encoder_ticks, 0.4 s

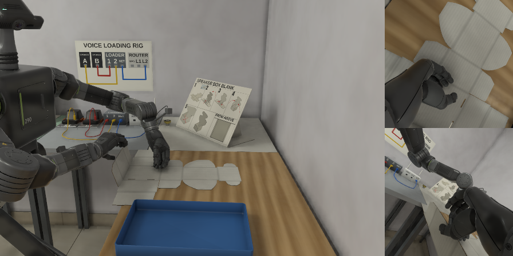R joints 75 38 -106 124 -50 -17 115, 325 95 97, 17 70 -69, 17 67 72, 38, tips 15 20 125, 21 73 125, 4 73 125, -12 74 122, -27 76 109. L joints 55 51 -61 109 64 -67 126, 487 138 37, 8 -82 -57, -45 -54 71, 22, tips 15 -28 124, 21 -66 126, 4 -65 125, -13 -65 121, -28 -67 109. Torso joints 271. Base. Camera 769 -998 555, -13 94 -31, 99 14 0
2898,2477,838,3460,1479,1855,3356,38,15,20,125,21,73,125,4,73,125,-12,74,122,-27,76,109,2673,2625,1352,3285,2771,1285,3479,22,15,-28,124,21,-66,126,4,-65,125,-13,-65,121,-28,-67,109,271,0,0,2048

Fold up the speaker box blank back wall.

2644,2629,1123,3483,1331,2066,3403,38,15,20,125,21,73,125,4,73,125,-12,74,122,-27,76,109,2663,2628,1351,3282,2769,1298,3476,22,15,-28,124,21,-65,125,4,-65,125,-15,-81,124,-28,-68,109,270,0,0,2048
